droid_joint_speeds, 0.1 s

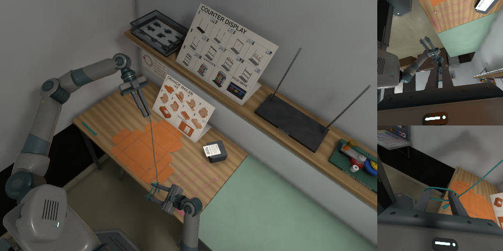R joints 26 29 -17 123 97 -90 127, 444 -68 1059, -16 86 -48, 94 28 18, 53. L joints 103 41 -79 77 145 -85 -60, 620 128 1364, -21 -79 -58, 97 -26 0, 11. Torso joints 791. Base. Camera 137 -395 2308, 49 29 -82, 63 -76 11

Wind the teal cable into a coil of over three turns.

[0.20, -0.15, 0.01, -0.38, -0.46, 0.21, -0.02, 0.58, 0.11, 0.30, 0.05, 0.75, 0.07, 0.32, 0.38, 1.00, -0.002, 0.000, 0.000, 0.00]
